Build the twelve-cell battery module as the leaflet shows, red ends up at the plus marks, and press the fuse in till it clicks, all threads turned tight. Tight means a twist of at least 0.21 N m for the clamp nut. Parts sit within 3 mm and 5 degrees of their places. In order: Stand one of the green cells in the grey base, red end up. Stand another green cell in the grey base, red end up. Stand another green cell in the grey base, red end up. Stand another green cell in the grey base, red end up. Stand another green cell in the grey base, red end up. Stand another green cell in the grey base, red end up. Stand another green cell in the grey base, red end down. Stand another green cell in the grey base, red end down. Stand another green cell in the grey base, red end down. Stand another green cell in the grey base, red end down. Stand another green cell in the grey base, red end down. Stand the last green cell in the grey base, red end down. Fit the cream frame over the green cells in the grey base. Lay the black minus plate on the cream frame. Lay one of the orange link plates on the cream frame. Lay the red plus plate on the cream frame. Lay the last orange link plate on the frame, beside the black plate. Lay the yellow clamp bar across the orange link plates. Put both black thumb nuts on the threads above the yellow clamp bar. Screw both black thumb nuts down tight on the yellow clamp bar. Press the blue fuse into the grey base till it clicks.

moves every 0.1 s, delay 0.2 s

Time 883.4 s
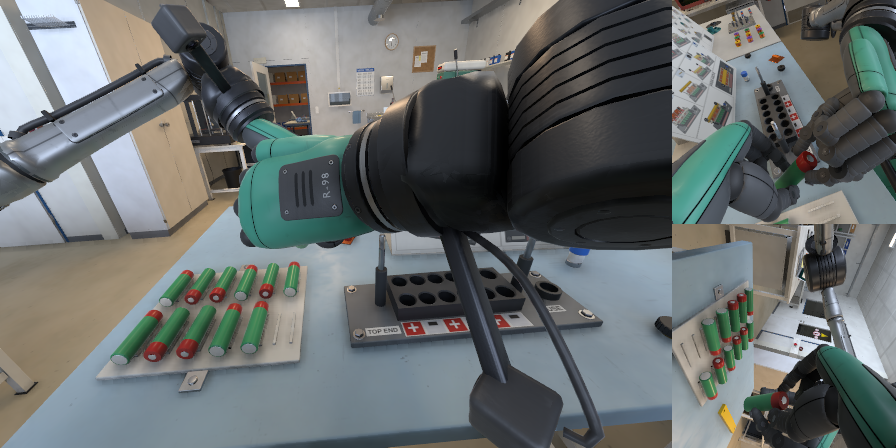C526 R488527303486549586401495487008t515530625i515564626m506543574r491540566l479539559e596535262 L489532311497593464401492489007t515470624i516441625m507455562r489457556l478458551e410521277 E509504

Rt502521494i503485494r500500497l500500497
Rm500500497
Ri503484494m500500497r500500497l501500498
Rm500500497r500500497l501501498
Rm500500497l501501498
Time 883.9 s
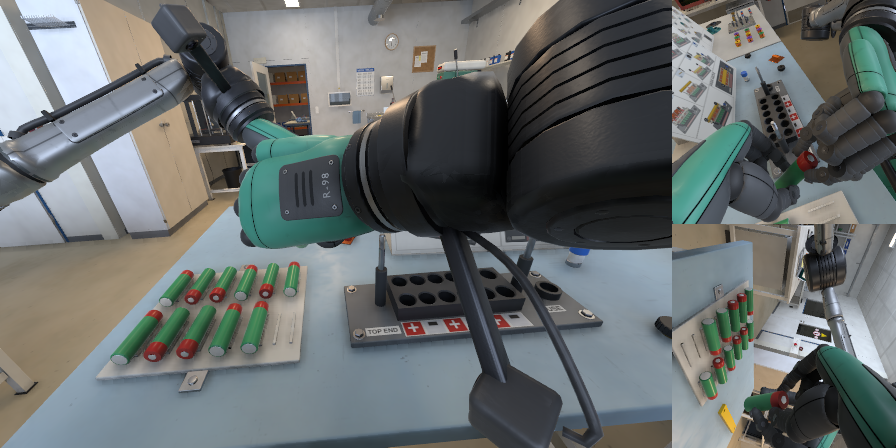C526 R488527303486549586401495487006t515532624i516562625m506544572r490540563l479539557e596535262 L489532311497593464401492489007t515470624i516441625m507455562r489457556l478458551e410521277 E509504

Rm500500497r500500497l500500498
hold
Rm500500497r500501497l500500498 Lt503479493i503520492
Lt501493498i501507498
Rm500500497l500501498 Lt500501500i500499500
Rm500501498r499501499 Lt500501500i500499500
Lt500501500i500498500
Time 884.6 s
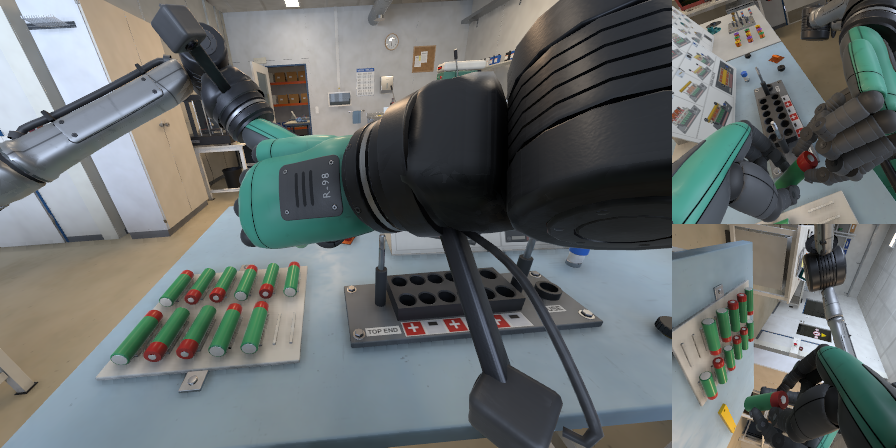C526 R488527303486549586401495487006t515532624i516562625m507544565r491541558l479540553e596535262 L489532311497593464401492489008t515471624i516441625m507455562r489457556l478458551e410521277 E509504

Lt500501500i500498500
Rm500501499r500501499l500501499 Lt500504500i500493500m500500502r500501501l500501501
Lt500507500i499491500r500501502
Lt500505500m500500505r500502506l501502505
Lt500501500m500500506r500501505l501501503
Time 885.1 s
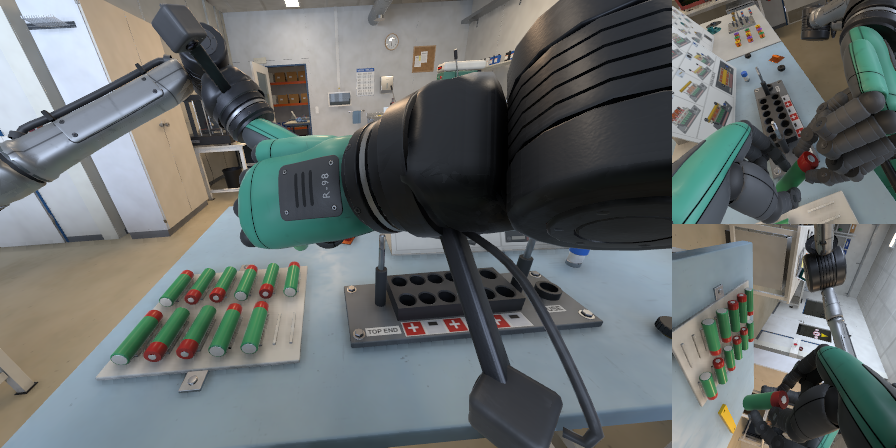C526 R488527303486549586401495487006t515533624i516563625m507545563r490542557l478541551e596535262 L489532311497593464401492489013t515474624i516436625m507455563r490458556l478458551e410521277 E509504

R501498498 L500499500m500500506l501501506
R503491492 L499493504501500500500m500501504r500500502
R506483486499502501500 L498489509503500500500t500498500i500501500m499501505r500500505l501501504
R514478488496506502500 L494501513508501501500t501494499i501506499m499501503r500500503l501500501
R522477495492509502500 L490518515512503502500t500498500i500503500m500500503r500500503l500500501
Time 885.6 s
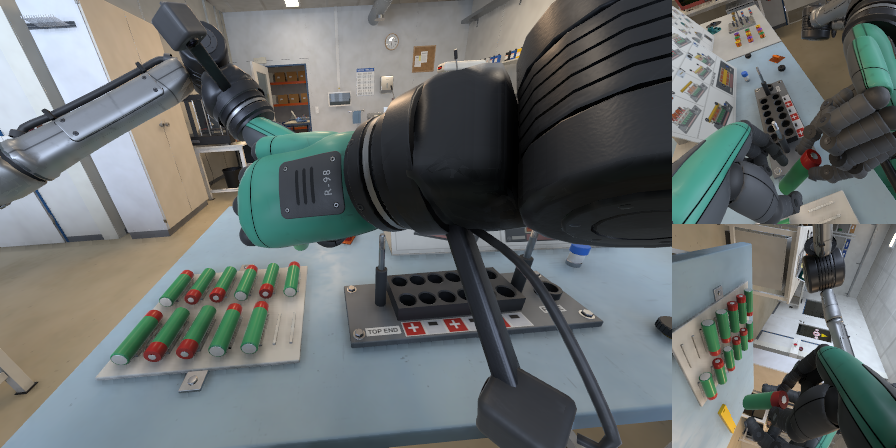C526 R489525302486549586401495487007t515533624i516563625m507546563r490542556l478542551e597534261 L489531312497594465401492489020t515478624i515429626m507455570r490459562l478461557e411521277 E509504

R527481504489511503500 L488530516514504502500t500495499i500506499m500500501r500500501
R530487511487513503500 L487535515515504501500t500489497i501511497m500500498r500500498l500500498e482510492
R531492514487514503500 L487535514515503501500t500499500i500502500m500500501r501500500l501500500
R531495513488514503500 L488532512514503501500t501495499i501505499m500500499r500500499l501500499
R530499513488514504500 L493527508509502501500t500505502i499494502m500500502r500500502l500500501
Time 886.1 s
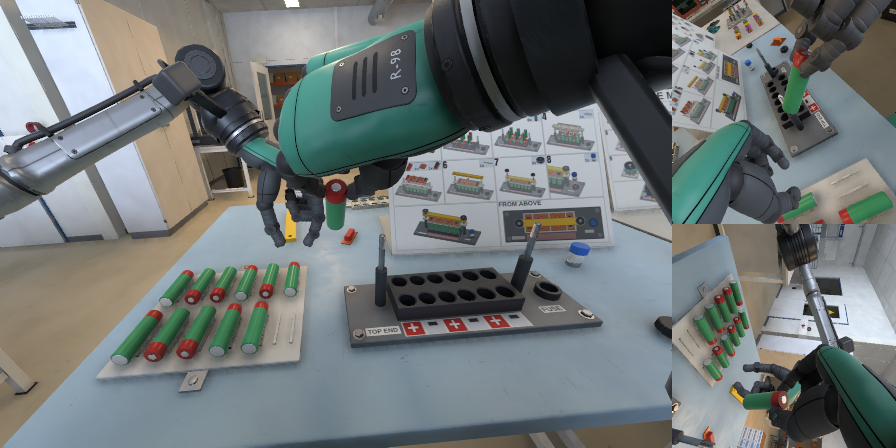C526 R501516301498562579401490505007t515533624i516563625m507546563r490542556l478542551e600528258 L483541320493599485401492492009t515471623i516437624m506457573r490459565l478461559e406524276 E509504

R531501514487514504500 L496519504504501501500i499496501l500500501
R531502514487514503500 L499510501
R531502514488514503500 L500503500501500500500
R531504513488513503500e507497493 L500499499
R531507514487513503500
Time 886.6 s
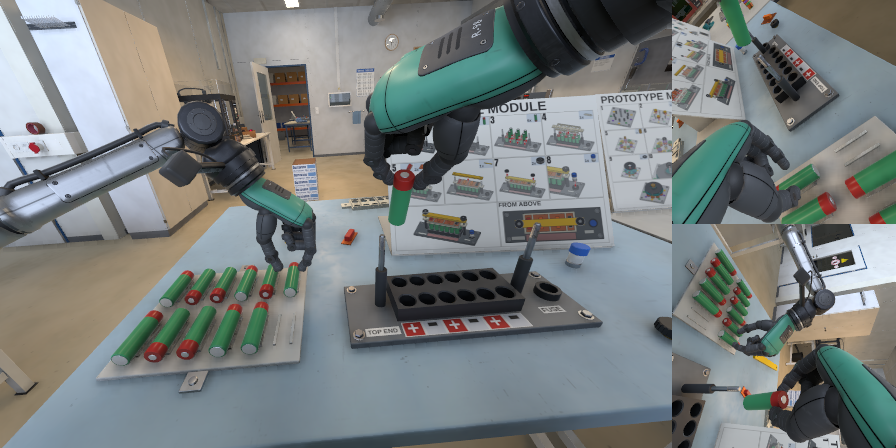C526 R519517308511579560406488533007t515533624i516563625m507546563r490542556l478542551e604527255 L480554325491600500401491494011t515472624i515434625m506457574r490460566l479461559e401529273 E509504

R532509515487514503500
R531511514488514504500 L500499500
R531514513488513503500
R529515513489512503500
R523513511491510502500
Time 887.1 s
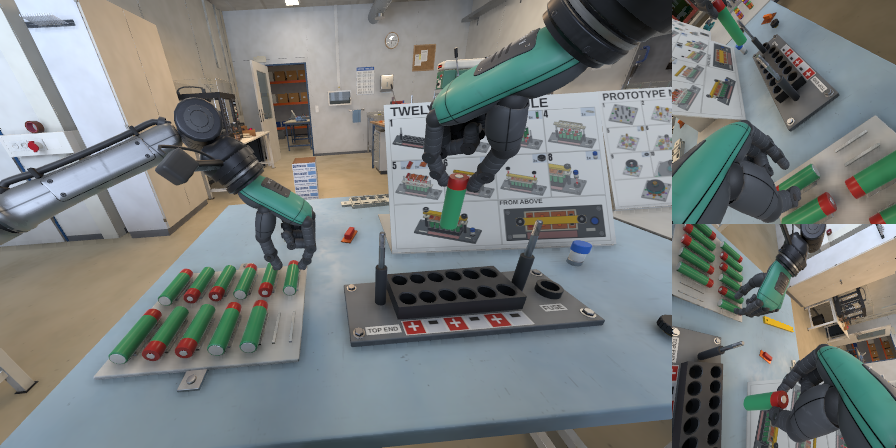C527 R536521315518592536419494558007t515533624i516563625m507546563r490542556l478542551e607527252 L480553325491600500401491494012t515472624i515434625m506457575r490460566l479461560e401529273 E509504

R517509508494508501500
R509504503497504501500
Rt503517494r500501500
hold
hold
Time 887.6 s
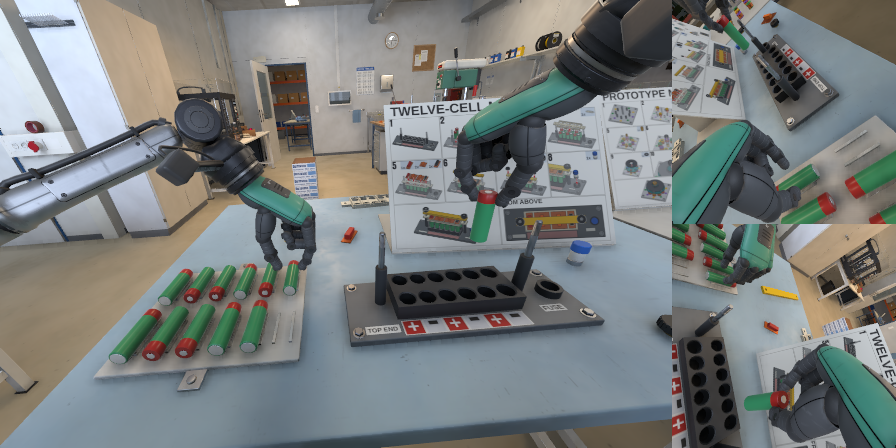C527 R547527320519596518429500571007t515533624i516563625m507546563r490542556l478542551e608529250 L480553325491600500401491494012t515472624i515434625m506457575r490460566l479461560e401529273 E509504

hold
hold
R501508500499500500500 L500505500
R502518501498500501500 L499510500
R501526501 L499512501e497502498
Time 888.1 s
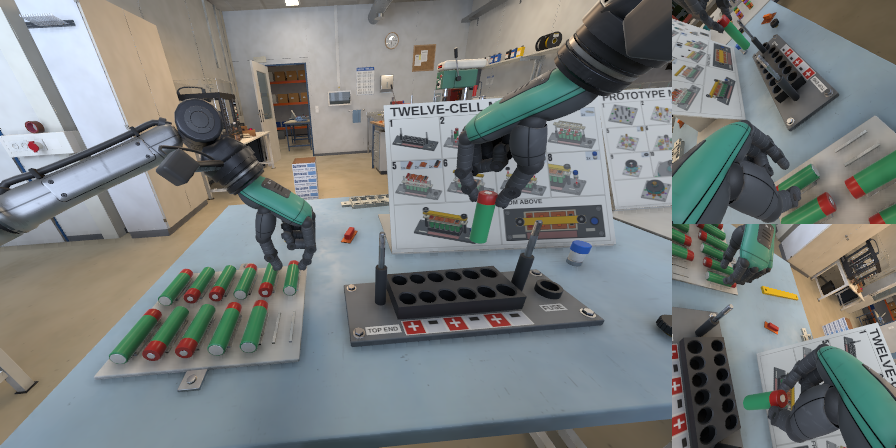C527 R547527320519596519429500571006t516533624i516562625m507546563r490543556l478542551e608529250 L480553325491600500401491494012t515472624i515434625m506457575r490460566l479461560e401529273 E509504

R501528500 L500510500e497502498
R500523500e507508492 L500509499e498502498
R500516499 L500509499
R500512499
R500512500
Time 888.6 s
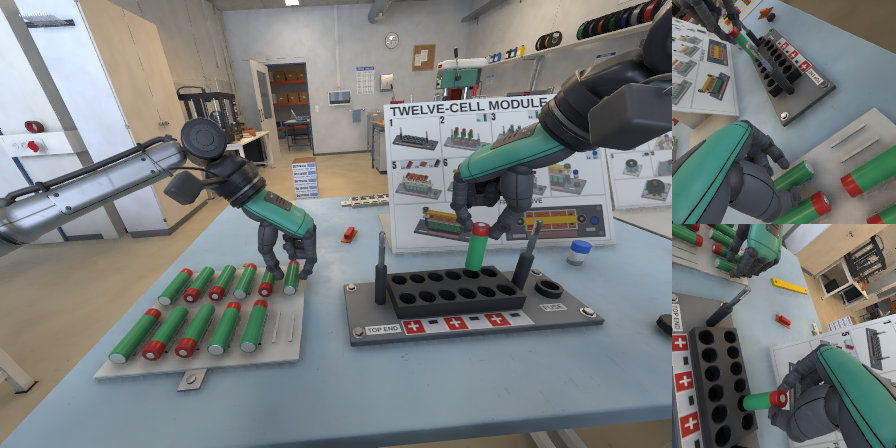C527 R548540320518597517429501571006t516533624i516562625m507546563r490543556l478542551e611535248 L479559325491600500401491494012t515472624i515434625m506457575r490460566l479461560e400530272 E509504

R500511500
R500510500
R500506500
hold
hold
